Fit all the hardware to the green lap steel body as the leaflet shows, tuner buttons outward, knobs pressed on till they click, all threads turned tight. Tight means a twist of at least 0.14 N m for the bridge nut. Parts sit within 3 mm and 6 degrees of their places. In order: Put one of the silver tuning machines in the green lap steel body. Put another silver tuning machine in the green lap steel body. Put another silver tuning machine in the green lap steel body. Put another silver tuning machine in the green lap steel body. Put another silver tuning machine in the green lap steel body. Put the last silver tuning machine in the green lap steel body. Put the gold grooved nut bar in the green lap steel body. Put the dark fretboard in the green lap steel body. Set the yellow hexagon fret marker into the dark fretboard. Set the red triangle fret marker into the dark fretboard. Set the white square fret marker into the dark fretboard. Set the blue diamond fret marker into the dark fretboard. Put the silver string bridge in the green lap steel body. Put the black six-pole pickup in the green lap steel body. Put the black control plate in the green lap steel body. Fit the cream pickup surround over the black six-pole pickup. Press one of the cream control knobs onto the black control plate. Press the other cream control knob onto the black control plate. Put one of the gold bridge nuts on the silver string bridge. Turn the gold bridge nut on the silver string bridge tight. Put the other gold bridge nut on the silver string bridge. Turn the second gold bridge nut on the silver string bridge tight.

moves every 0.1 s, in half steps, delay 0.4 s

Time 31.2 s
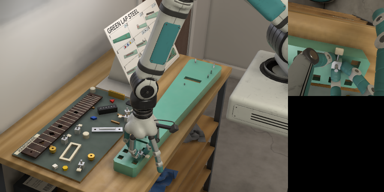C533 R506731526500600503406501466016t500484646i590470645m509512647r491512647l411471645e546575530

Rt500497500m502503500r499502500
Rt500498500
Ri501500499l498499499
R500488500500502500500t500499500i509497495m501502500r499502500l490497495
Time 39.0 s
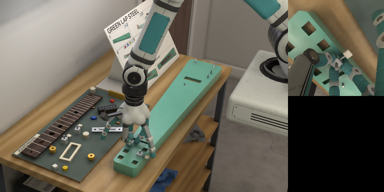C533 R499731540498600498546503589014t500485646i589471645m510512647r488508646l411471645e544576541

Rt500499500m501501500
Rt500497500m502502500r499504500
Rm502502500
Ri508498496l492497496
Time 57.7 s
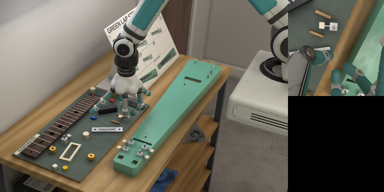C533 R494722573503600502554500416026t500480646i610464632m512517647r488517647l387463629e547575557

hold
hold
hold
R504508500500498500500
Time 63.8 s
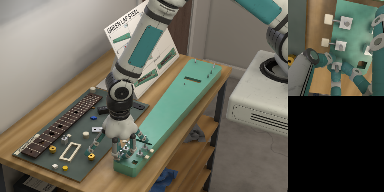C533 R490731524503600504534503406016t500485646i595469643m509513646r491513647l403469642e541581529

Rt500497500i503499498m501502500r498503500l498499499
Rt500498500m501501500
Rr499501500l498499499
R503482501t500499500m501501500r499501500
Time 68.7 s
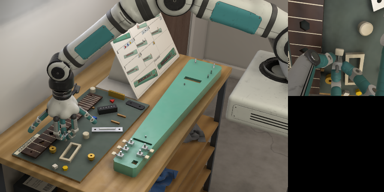C533 R444733549500600500528500404015t500486647i605466636m510513646r491513647l395466636e525608544

R610494446499580498500
R608498447499580498500
R608498447499582498500l503501501
R610498446500582500500
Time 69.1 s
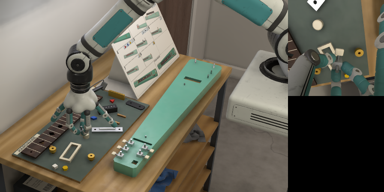C533 R462721539499600500482500402015t500486647i600468640m510513646r491513647l403469641e534589540

R608498447498580501500r504494496l503501501
R592512455497566499500
R569530467499550498500
R538536482499530498500
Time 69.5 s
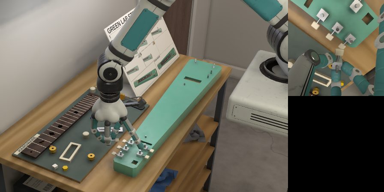C533 R484721528500600501430500429015t500486647i600468640m510513646r491513647l408470644e543577534

R515528494
R504516500
hold
hold
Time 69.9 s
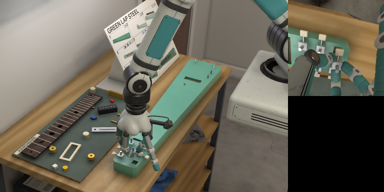C533 R502725519500600501406500466015t500486647i600468640m509513646r490513647l410471645e549572528

hold
R500498500
R500500500
R503502501
R503504501
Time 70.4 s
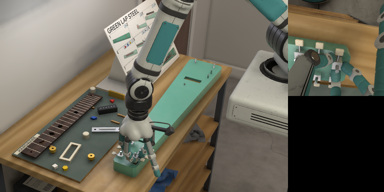C533 R502728518500600500405500468015t500486647i600468640m509513646r490513647l410471645e547574527

R503504501
R503504501
R503502501
R503502501
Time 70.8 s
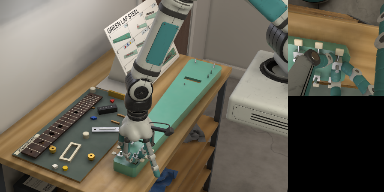C533 R502729518500600500405500468015t500486647i600468640m509513646r490513647l410471645e547574527

R503504501
R503504501
R503504501
hold
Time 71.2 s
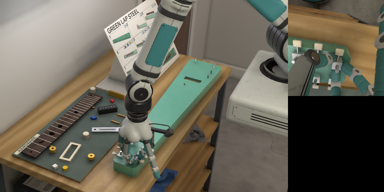C533 R502730518500600500405500468015t500486647i600468640m509513646r490513646l410471645e546575527

hold
hold
R503500501t500504498m497496498r503497498
Rt500501500m500499500r501499500
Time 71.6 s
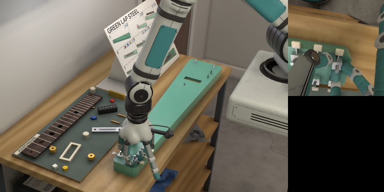C533 R502731518500600500405500468015t500486647i600468640m509513646r490513646l410471645e545576527

Rt500499500m500501500r500501500
Rm500501500
Rt500499499m500501499r499501499
Rm501501499
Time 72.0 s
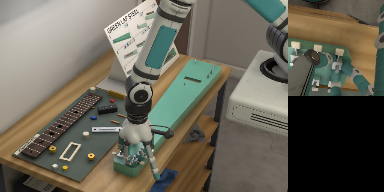C533 R502731518500600500405500468016t500485647i600468640m510513647r490513647l410471645e545576527

Rt500497500m502503500r498502500
Rm502502500
R503488501t500501500i513496489m501500500r501500500l477492484
R501468502t500505498i512496490m498497499r503497499l478493486
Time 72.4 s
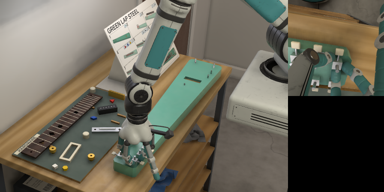C533 R502732518500600500405500468019t500484647i600468640m510515647r489514646l410471645e545576527

R487454510500498500500t500501500i511496491m499500500r501499500l482494487
R457450527502492499500m498498500r501499500
R426460546503486497500t500502499i501500499m499499499r501499499l499500499
R406478561505484496500t500500501i501500499m500500501r500499500l499500499
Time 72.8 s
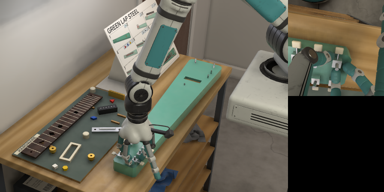C533 R502730518500600500405500468022t500483647i605466636m512516646r489515647l399467638e545576527

R399494574505480496500t500501500m501500500
R401498584505478496500t500502499i501500499m499498499r501498499l499500499
R410498591505478496500t500499500i503499497m499499500r500500501l496499497
R420498600507476495500
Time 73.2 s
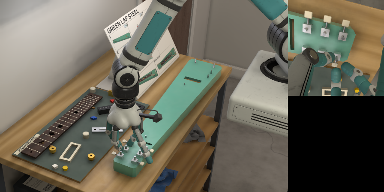C533 R491721525501600501408502461017t500485646i611464631m510514646r490514646l390464631e547573531

R432498608507474495500r500501501l498499497
R446498615507474495500
R464498621507474495500
R483498626507474495500
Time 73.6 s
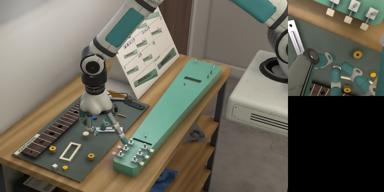C533 R470721544505600505415507447016t500485646i611464631m510514646r490513646l389464631e538583539

R502498629506474493500l500500501
R518500627506476493500l499500500
R532506625506476493500
R544512621504478494500
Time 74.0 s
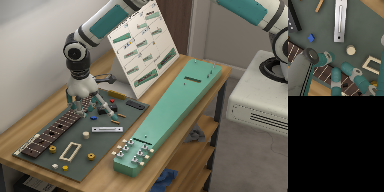C533 R459721569508599510428513432018t500484646i612464630m510514646r490514647l388464629e532593550

R552520610504480494500
R558530599504480494500
R554534584504482494500
R547528565502488495500
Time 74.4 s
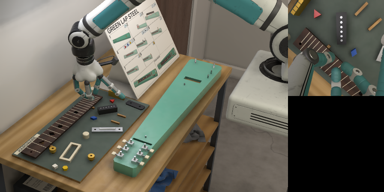C533 R463722596511598515443519420018t500484647i612464630m510514646r490514647l387464629e533597562

R534520546503494497500
R521514530502498499500
R511508517
R505502507
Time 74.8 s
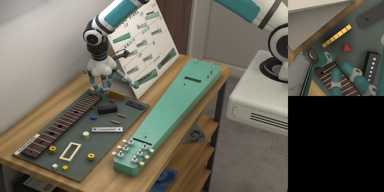C533 R475729617513597519455523414018t500484647i612464630m510514646r490514647l388464630e535599572

hold
hold
R502504499
R503512501
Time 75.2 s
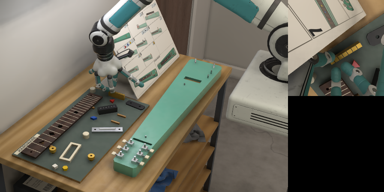C533 R478732623514597520457524413018t500484647i612464630m510514646r490514647l388464630e536601576

R503518501
R503520501
R502514499
R502506499
hold
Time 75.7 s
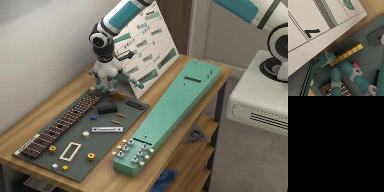C533 R478733622514597520457524413018t500484647i612464630m510514646r490514647l388464630e536602577

hold
R503498501
hold
Rt500502500i501500499m499499500r501498499
R503500501t500505500m498496500r503495499
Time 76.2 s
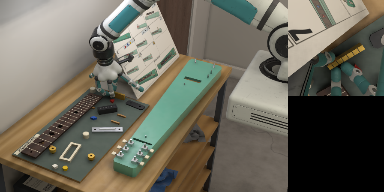C533 R478736622514597520457524413018t500484647i612464630m510514646r490514647l388464630e535604577

Rm497496500r503495500
Rt500505500m497496500r503496500
Rt500501500i502499498m497496500r500499500
Rm498497500
Rt500504498m498497498r503496498l500500499
Rt500509495i498500501m497496496r505494496l502500502
R502496499t500510495i494502505m496495496r505494496l505502505
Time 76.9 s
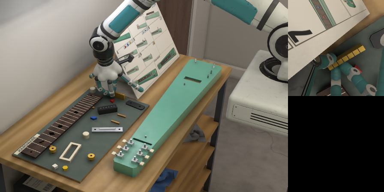C533 R478737623514597520457524413009t500488647i611464631m508510647r493510647l388464630e535605577

R504478498i492502506m496494496r505494496l506502505
R505458491i495502504r504493496l507502505
R512440471t500507496i498501502l505501504
R520436444
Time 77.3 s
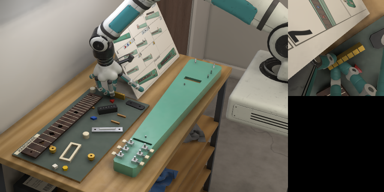C533 R478737623514597520457524413007t500488647i611464631m507509647r493509647l390465632e535605577

R529450414500502500500
R536474394i499500500l499500500
R539490386496500500500
R539496386492500501500i498501501
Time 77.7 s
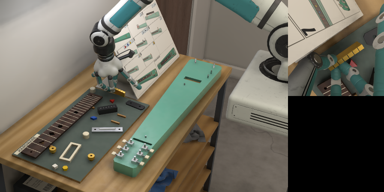C533 R479730620514597520457524413006t500489647i600468640m507509647r493509647l400467640e537598575

R541498385491500504500i495502503l502501501
R541498385491500504500
R541496385489500505500i495501503l504501502
R539498386489498505500i496501502l504501502
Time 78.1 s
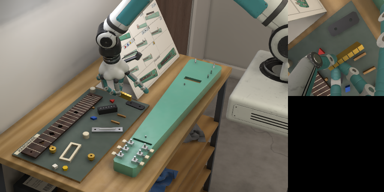C533 R486723599513597519456523413006t500489647i599468640m506509647r493509647l401468640e541585564

R539498386489498505500
R538500389489500505500l504501502
R533506408491500504500i498501501l504501502
R524516434492500501500
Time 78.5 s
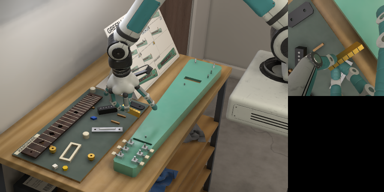C533 R494723574510599514456517412006t500489647i594469643m507509647r493509647l403469642e545577553

R511522465
R504522490i499500500l502501501
R503512501498500501500
hold
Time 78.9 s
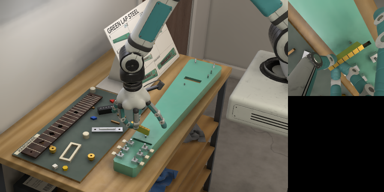C533 R502723550507599507456510411006t500489647i591470644m507509647r493509647l408470644e548572543

hold
hold
R502498499
R502500499498506501500
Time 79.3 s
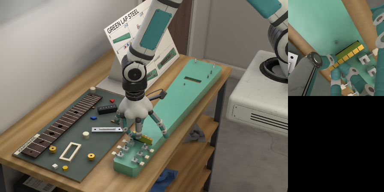C533 R503728546507600505456508411006t500489647i590471645m507509647r493509647l410471645e545574542

R503502501498512501500
R503504503
R503504501500504500500
R503502501
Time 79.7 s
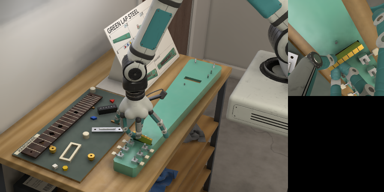C533 R503728546507600505456507411006t500489647i590471645m507509647r493509647l410471645e545574542

R503502501i499500500r503492496
R503502501
R501504502
R501506502
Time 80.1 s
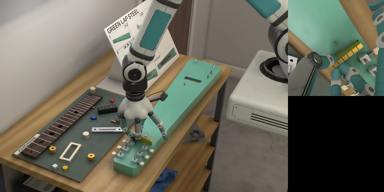C533 R503729546507600504451507413006t500489647i590471645m507509647r493509647l410471645e545575542

R503508501
R502508499
hold
hold
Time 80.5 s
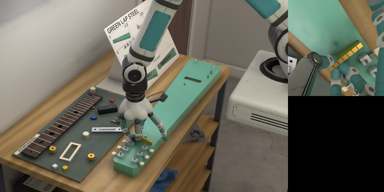C533 R503730546507600504451507413006t500489647i589471645m507508646r494508647l410471645e544576542

R503502501
Rr501493497
R503496501
R503492501
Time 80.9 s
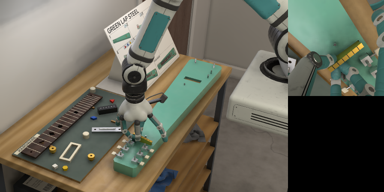C533 R503731546507600504451507413006t500488647i589471645m507508646r494508646l410471645e543576542

R501490502498504496500
R501490502498508490500
hold
hold
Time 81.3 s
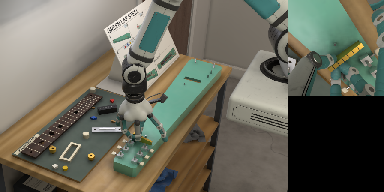C533 R503730546507600504451507413006t500488647i589471645m507508646r494508647l410471645e544576542

hold
R503498501498500496500
R501500502496500491500t500509495m497496497r501492496
R501502502495502487500
